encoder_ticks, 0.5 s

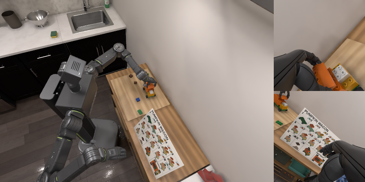R joints 125 99 -92 131 -78 81 -170, 360 -339 1152, 0 0 -100, 91 42 0, 81, tips 13 -10 103, 18 89 104, 3 90 105, -11 90 102, -24 88 86. L joints 98 60 -110 108 52 -66 81, 555 299 964, 0 0 -100, -93 -36 0, 58, tips 13 -4 105, 20 -75 105, 5 -75 105, -8 -35 47, -18 -35 43. Torso joints 740. Base. Camera 480 -497 2068, -4 55 -83, 99 10 2
3466,3180,1000,3536,1155,2969,112,81,13,-10,103,18,89,104,3,90,105,-11,90,102,-24,88,86,3162,2736,791,3280,2635,1299,2975,58,13,-4,105,20,-75,105,5,-75,105,-8,-35,47,-18,-35,43,740,0,0,2048

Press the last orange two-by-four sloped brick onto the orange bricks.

3466,3180,1000,3536,1155,2969,112,81,13,-10,103,18,89,104,3,90,105,-11,90,102,-24,88,86,3129,2734,786,3270,2609,1327,2995,43,14,-26,102,19,-63,105,5,-65,104,-8,-34,48,-18,-35,43,740,0,0,2048
